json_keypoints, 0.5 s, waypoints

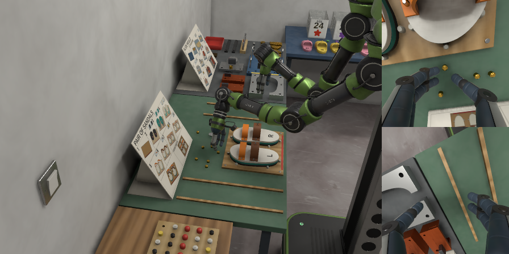R 439 -459 121, 0 0 -100, 32 95 0, 85, tips 0 -51 145, 12 50 147, -12 51 147. L 625 15 46, 0 0 -100, 26 97 0, 22, tips 0 20 145, 12 -19 147, -12 -19 147. Base. Camera 452 1485 1139, 16 -81 -56, -98 -20 0
{"right": {"points": [438.9, -459.4, 240.9, 422.3, -508.6, 120.7, 455.4, -409.1, 121.2], "thumb": [0.0, -51.5, 145.0], "index": [11.5, 50.2, 146.9], "middle": [-11.5, 50.6, 146.8]}, "left": {"points": [624.4, 15.0, 166.1, 629.9, 35.6, 46.2, 619.3, -4.7, 46.0], "thumb": [0.0, 19.9, 145.5], "index": [11.5, -19.0, 146.9], "middle": [-11.5, -19.0, 146.6]}, "base": [0.0, 0.0, 0.000]}

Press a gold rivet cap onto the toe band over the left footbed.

{"right": {"thumb": [0.0, -51.7, 145.0], "index": [11.5, 50.7, 146.8], "middle": [-11.5, 51.1, 146.7]}, "left": {"points": [624.4, 14.7, 142.4, 629.8, 34.5, 22.3, 619.1, -6.0, 22.4], "thumb": [0.0, 20.1, 145.5], "index": [11.5, -18.9, 146.9], "middle": [-11.5, -19.1, 147.1]}, "base": [-0.1, -0.1, 0.000]}
